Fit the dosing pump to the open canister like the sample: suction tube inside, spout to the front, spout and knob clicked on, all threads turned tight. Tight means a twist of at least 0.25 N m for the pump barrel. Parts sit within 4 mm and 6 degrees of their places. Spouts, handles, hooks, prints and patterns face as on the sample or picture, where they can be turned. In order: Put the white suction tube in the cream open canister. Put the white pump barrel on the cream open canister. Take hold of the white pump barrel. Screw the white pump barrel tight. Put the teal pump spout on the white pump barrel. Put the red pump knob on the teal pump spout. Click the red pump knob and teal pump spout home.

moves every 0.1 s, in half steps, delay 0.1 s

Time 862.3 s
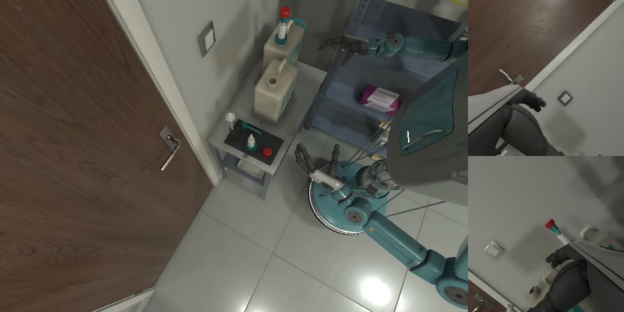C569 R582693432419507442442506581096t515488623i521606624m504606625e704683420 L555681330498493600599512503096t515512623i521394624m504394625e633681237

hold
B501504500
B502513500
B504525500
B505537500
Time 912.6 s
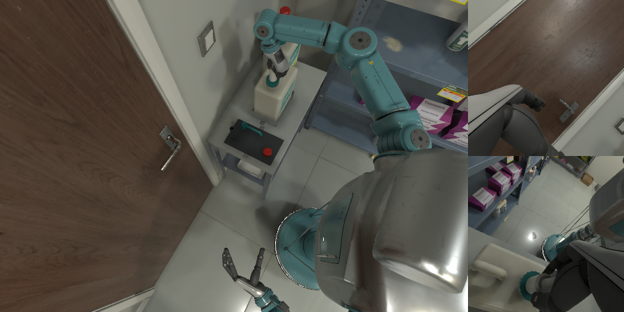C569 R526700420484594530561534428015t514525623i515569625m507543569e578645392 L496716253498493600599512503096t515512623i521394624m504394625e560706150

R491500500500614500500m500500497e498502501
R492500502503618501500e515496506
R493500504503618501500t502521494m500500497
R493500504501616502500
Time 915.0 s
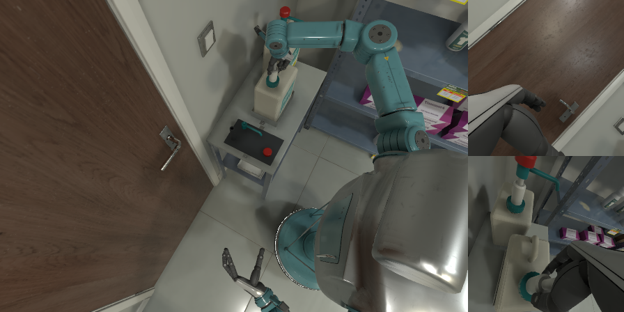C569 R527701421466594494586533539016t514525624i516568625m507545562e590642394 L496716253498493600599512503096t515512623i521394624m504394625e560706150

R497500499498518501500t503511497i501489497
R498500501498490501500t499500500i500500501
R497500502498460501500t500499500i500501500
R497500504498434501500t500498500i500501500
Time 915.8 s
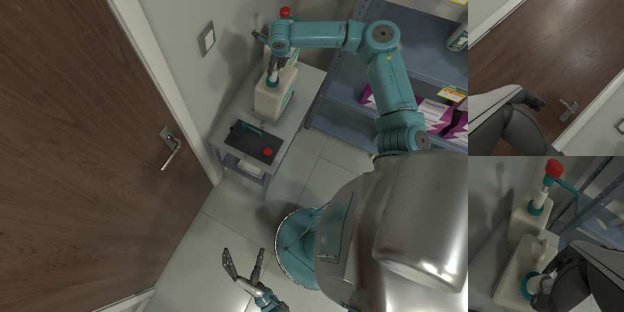C569 R526701421473594479561534572021t514522624i516572625m507545562e595643395 L496716253498493600599512503096t515512623i521394624m504394625e560706150

R492500502501382502500m500499508
R492502502501382502500i500502500m500499507
R496502500500382500500t501499500m500500505
R495500498500382500500e503504501
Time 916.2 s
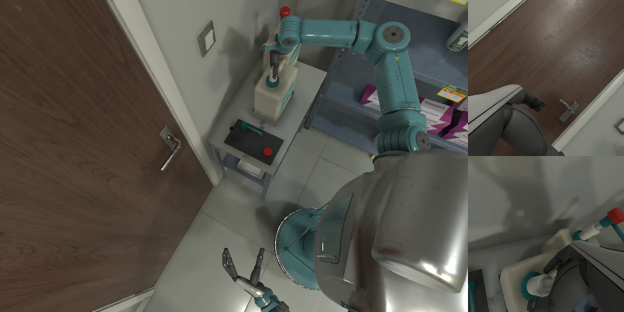C569 R526701421498594465485534593032t514515625i516580625m507544571e602646396 L496716253498493600599512503096t515512623i521394624m504394625e560706150

R494500497500382500500m500500502
R494498497500382500500
R497500495500382500500
R497500495500382500500
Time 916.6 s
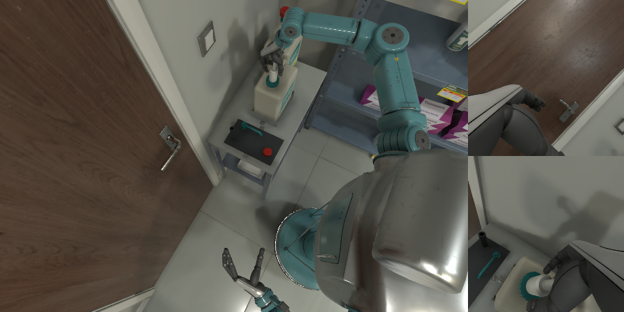C569 R526701421525594476420535549031t515514624i515579626m507543574e601647396 L496716253498493600599512503096t515512623i521394624m504394625e560706150

R498500492500380500500e452496497
R500500491500380500500e449492494
R501500493500382500500
R503502494500382500500
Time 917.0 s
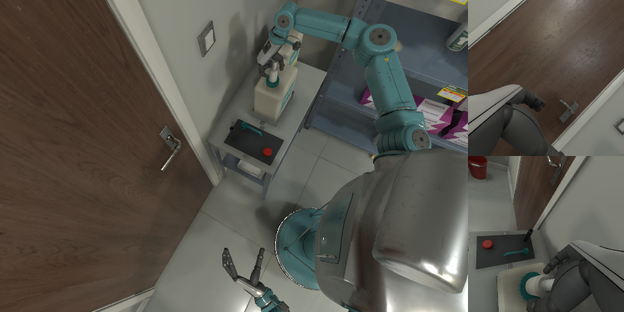C569 R526701420535594503410534471031t515514624i515579626m507543574e592646395 L496716253498493600599512503096t515512623i521394624m504394625e560706150

R504500495500382500500
R504500495500382500500e454500487
R505500497500382500500
R506500499500382500500
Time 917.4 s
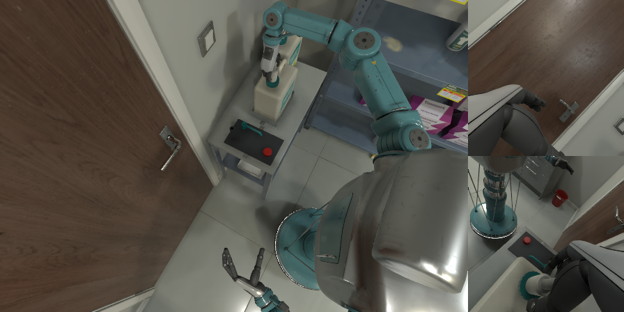C569 R526701420520594528463534414031t515514624i515579626m507543574e581647393 L496716253498493600599512503096t515512623i521394624m504394625e560706150

R507500501500382500500e487494493
R507500501502382499500
R507498501502390499500
R505500502500408500500e509490504
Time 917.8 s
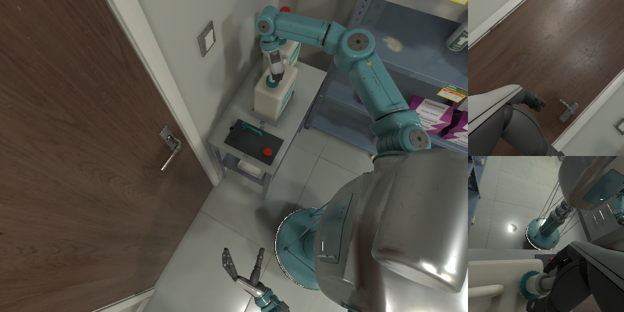C569 R526701420492594534541534416031t515514624i515579626m507543574e578646392 L496716253498493600599512503096t515512623i521394624m504394625e560706150

R504500503500432500500t500506500i500494500
R501500502500456500500t500511500i500489500
R501500502500476500500t500512500i500488500
Rt500511500
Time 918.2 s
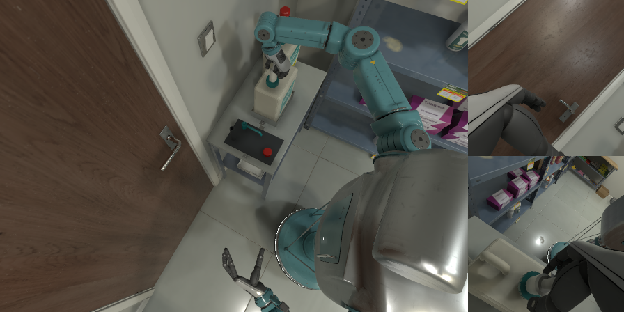C569 R527701420476594525578534448025t515519625i515574626m507543574e580645392 L496716253498493600599512503096t515512623i521394624m504394625e560706150

Rt500503499i500495499m500500499
Rt501510497i502487496m500500497
Rt502518494i503478493
R497500499500508500500t503532488i505467486m500500497
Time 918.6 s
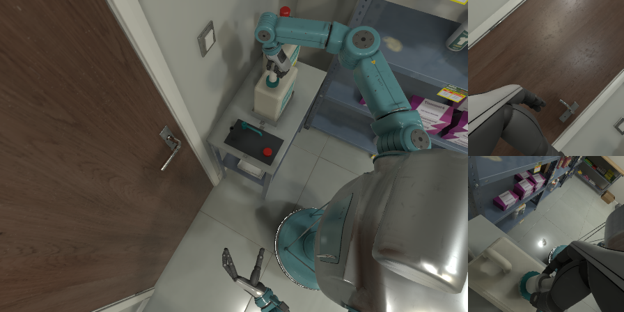C569 R527701420475594524580534451017t515525624i515570626m507543573e581645393 L496716253498493600599512503096t515512623i521394624m504394625e560706150

R497500499500524500500t505543479i507457477m500500497
R497500499500544500500t505543478i507457476m500500497
R496500497501566502500t507545477i507455475m500500497
R494500497501586502500m500500497
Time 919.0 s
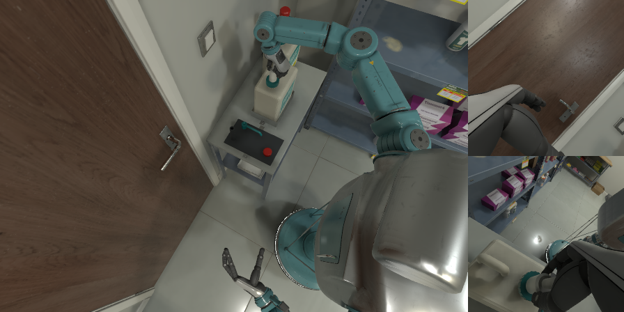C569 R526701420480594528571533438014t513527624i517568625m507543569e579646392 L496716253498493600599512503096t515512623i521394624m504394625e560706150

R492500498501600502500m500500497e492498498
R492500498501608502500
R491500500503612501500m500500497
R492500502503612501500
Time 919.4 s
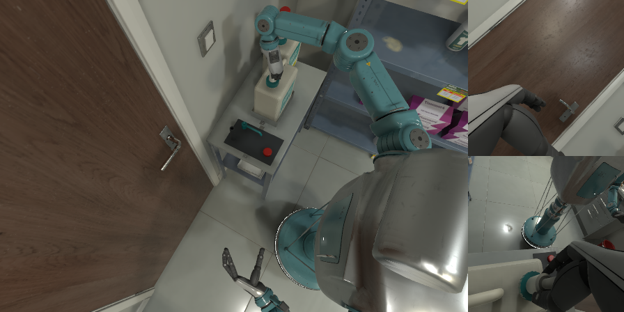C569 R526701420503594534515533407014t514527624i516568625m507543566e577646392 L496716253498493600599512503096t515512623i521394624m504394625e560706150

R492500502503612501500
R493500504503612501500t508545476m500501499e542494513
R494500506503612501500
R494500506503614501500
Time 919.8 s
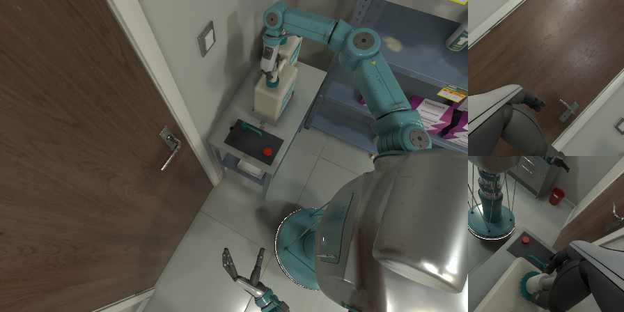C569 R526701420527594521443534425014t514527624i516568625m507544563e583647394 L496716253498493600599512503096t515512623i521394624m504394625e560706150

R497500506502614499500
R498500508502612499500
R499500507502612499500e546494504 Le502500499
R499500507502612499500
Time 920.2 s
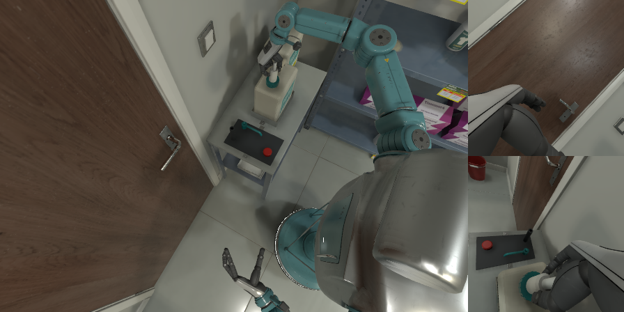C569 R526701421534594495406534491014t514527624i516568625m507544563e595648396 L496716253498493600599512503096t515512623i521394624m504394625e560706150

R501500506501612497500
R503500505501614497500
R503500505501614497500
R505500504500606496500t510545476m500501500e496488497
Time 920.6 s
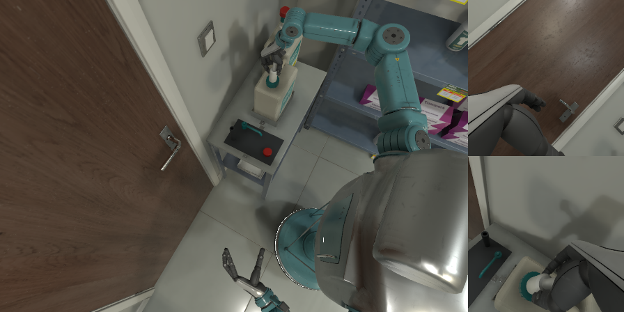C569 R526702421519594471429534562014t513527624i516568625m507544563e603647396 L496716253498493600599512503096t515512623i521394624m504394625e560706150

R505500504500596496500
R504500503501582497500
R503500501499566498500
R503500501498554497500
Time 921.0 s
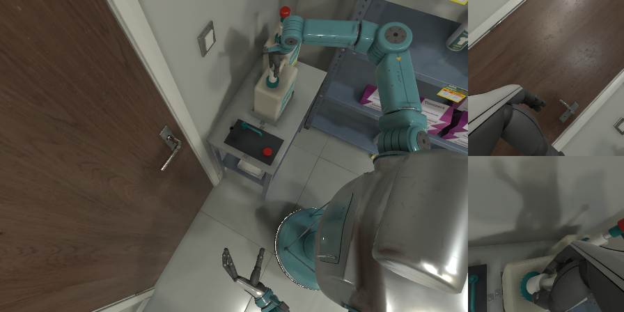C569 R526702421496594466486533593015t514527624i515568625m507545563e603646396 L496716252498493600599512503096t515512623i521394624m504394625e560706150

R501500502498546497500
R501500502498540497500
R501500502499538498500
R501500502497538499500e485488497
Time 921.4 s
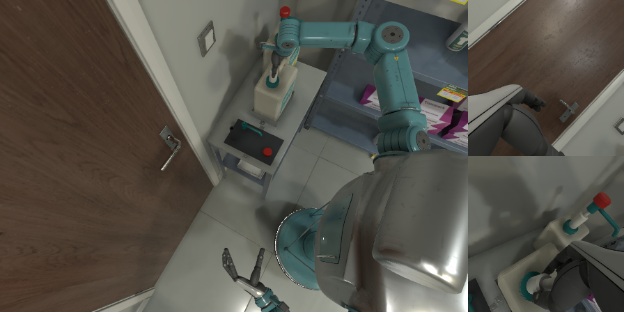C569 R526702421485594469519533592014t514527624i515568625m507545563e600645396 L496716252498493600599512503096t515512623i521394624m504394625e560706150

R503500501497538499500
R503500501497538499500
R502500499499538498500
R500500500497538499500
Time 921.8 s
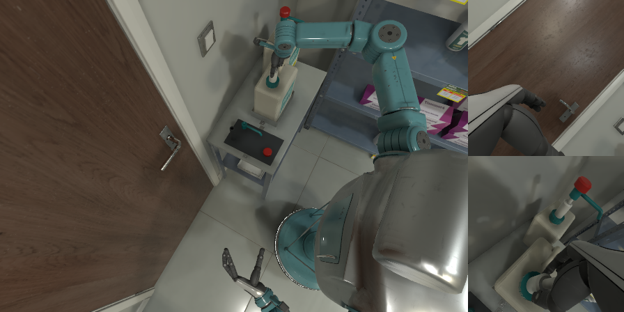C569 R526702421477594474543534584014t514527624i515568625m507545563e598644395 L496716253498493600599512503096t515512623i521394624m504394625e560706150

R500500500497538499500
R502500499497540499500
R502500499497540499500
R502500499497538499500
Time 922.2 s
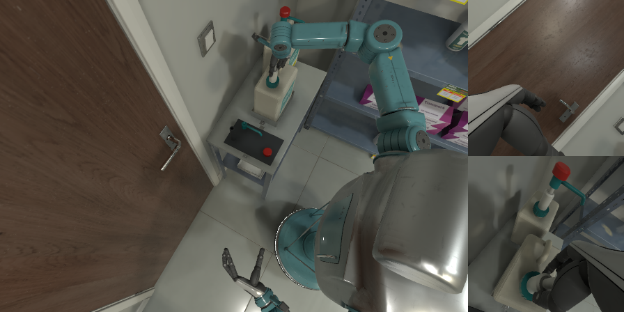C569 R526702421471594481565533568014t512528623i516569625m507545563e594643395 L496716253498493600599512503096t515512623i521394624m504394625e560706150

R502500499498538501500t513544476
R503500498498534501500e486490496
R503500498497524499500
R502500499496518500500t517544476
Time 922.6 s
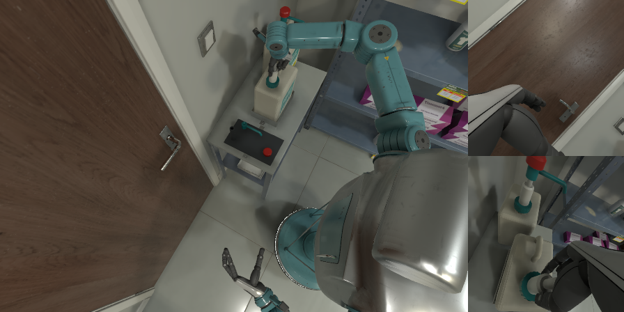C569 R526702421467594490580533550013t508528623i517569625m507545563e591642394 L496716253498493600599512503096t515512623i521394624m504394625e560706150

R500500500500498500500
Rt520544476i507455475
hold
hold
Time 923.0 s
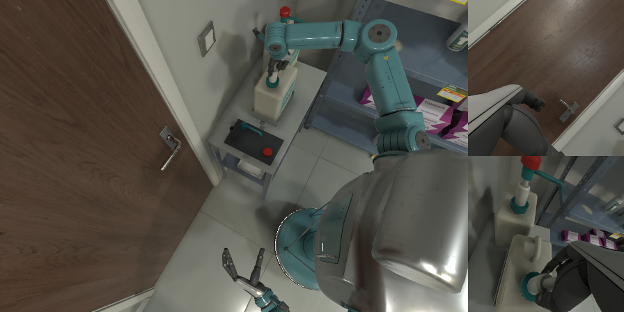C569 R526702421468594492581532549013t509528623i517569625m507545563e591642394 L496716253498493600599512503096t515512623i521394624m504394625e560706150

hold
R500498500t515533487i504465486
R500494500t505510498i501489498
R500484500t500499500i500501500
R500468500t500499500i500501500
R500440500499500503500t501499499i500502499
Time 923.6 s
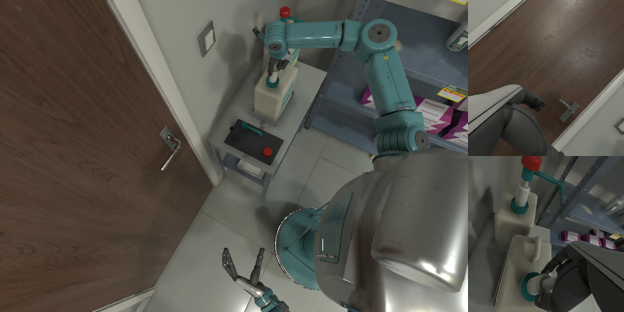C569 R526700421468594491581532548017t508526623i517571626m507545563e591641394 L496716253498493600599512503096t515512623i521394624m504394625e560706150

R501424497501498502500t501498500i500501500
R494418490504496500500t502492500i500506500m500499502
R484420475509492500500t504488501i499510500m500499505e491466489
R466438448514486501500t504490501i498508500m500500506e488464486
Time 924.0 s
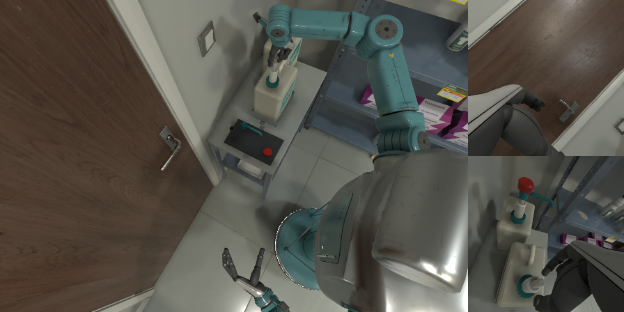C569 R525684420467594493580532551022t509522623i517575625m507545564e591637393 L496716253498493600599512503096t515512623i521394624m504394625e560706150

R453464425520482503500t504494501i498503500m500500506e479472487
R446490416523478503500m500500506e472478486
R444512417524476505500t502502500i499497500m500499505e467484486
R454546434523478508500t502506500i500496500
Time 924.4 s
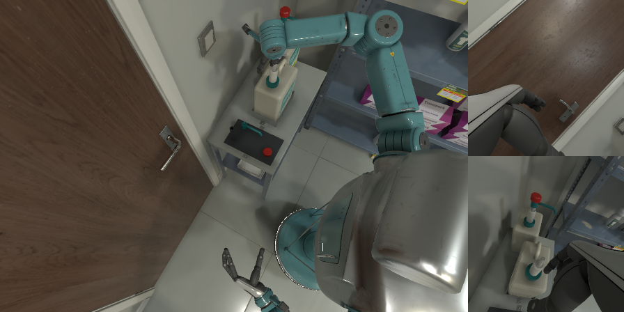C569 R515678405465594502571525566033t514514624i515580625m507544572e587631390 L496716253498493600599512503096t515512623i521394624m504394625e560706150

R466576455524478510500t502515499i501488499m500499499
R477598479522478511500t501503500i501496500m500500501
R483608491520478512500t500496500i500502500e492554514
R489610497521480513500e497574520
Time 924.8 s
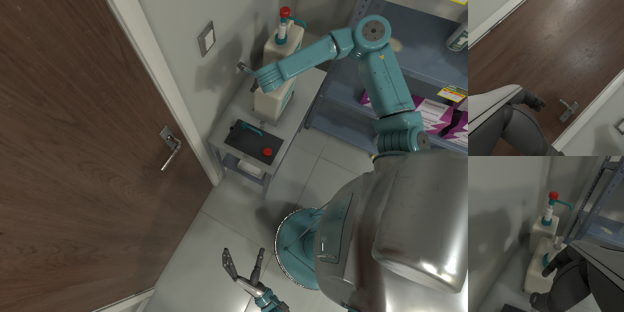C569 R508694397458590512558517580019t516523624i516572625m507543573e581634390 L496716253498493600599512503096t515512623i521394624m504394625e560706150

R489610497520480514500e500586516
R490610499520480516500e502588512
R490608499520480516500e504592507
R489606497519480517500e510604501
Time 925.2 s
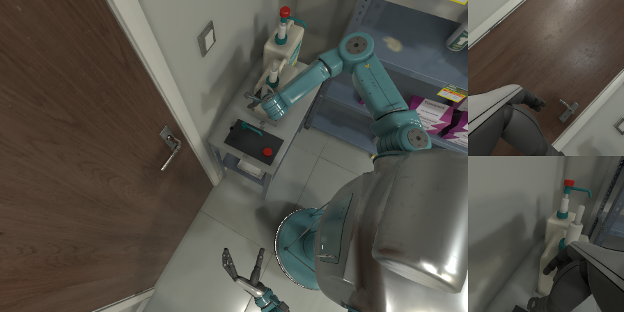C569 R505718396447583518544509589029t515516624i515577625m507544575e581651393 L496716253498493600599512503096t515512623i521394624m504394625e560706150

R488606500517482518500e520616495
R489608501515482519500e527620487
R490608503515484519500e533620477
R492600502513486518500e533610470
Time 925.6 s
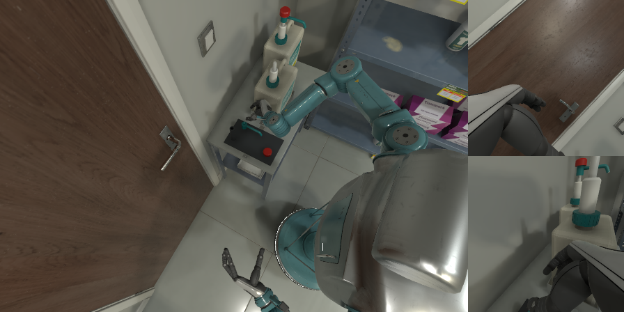C569 R502740396434573519531503595029t515516624i515577625m507544575e584674392 L496716253498493600599512503096t515512623i521394624m504394625e560706150

R494588501512488516500e530596464
R497566502507492512500e522570469
R497546502504494507500e514546476
R497522502e507524487
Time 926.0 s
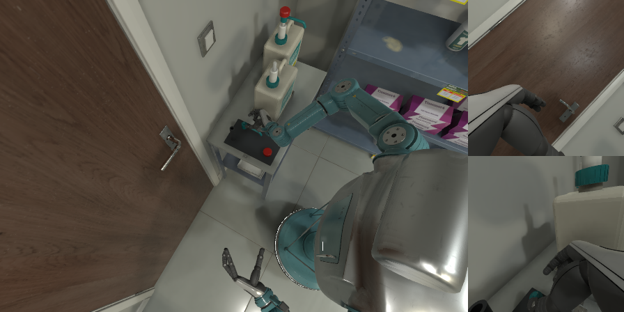C569 R501756396426565518523500597029t515516624i515577625m507544575e590694386 L496716253498493600599512503096t515512623i521394624m504394625e560706150

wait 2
R500500500
R500502500
R497510502
R491522505
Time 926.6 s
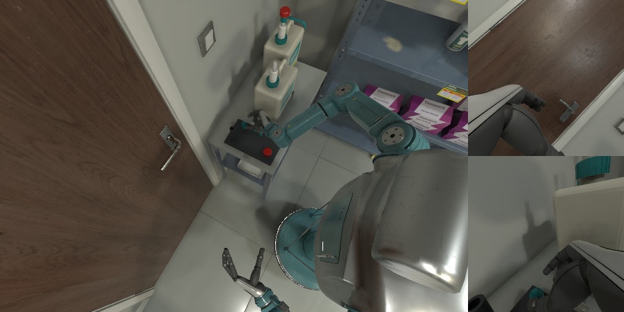C569 R501758396426564518522499598029t515516624i515577625m507544575e591697384 L496716253498493600599512503096t515512623i521394624m504394625e560706150

R483536507503500501500
R481546506t500503500i500498500e483536470
R481542504t500508500i500493500e485534469
R488532502t500512500i500489500e489524476
